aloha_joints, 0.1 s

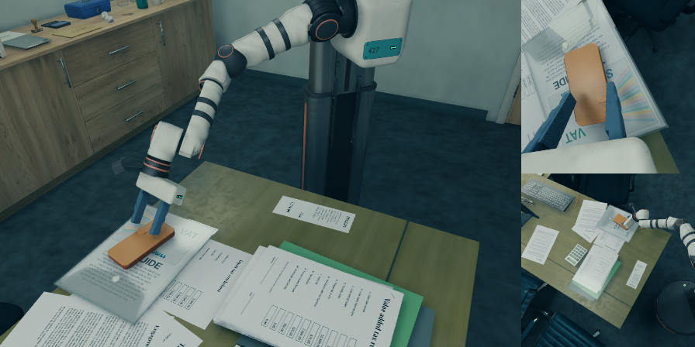R joints -23 71 59 60 -26 -137, 296 -719 45, 38 -49 -78, -82 -57 -4, 60. Torso joints 738. Camera 1079 -626 683, -79 22 -58, 28 96 -3
[-0.407, 1.244, 1.033, 1.043, -0.457, -2.391, 0.62, 0.738]

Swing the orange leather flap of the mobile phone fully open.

[-0.400, 1.241, 1.031, 1.042, -0.461, -2.395, 0.62, 0.738]
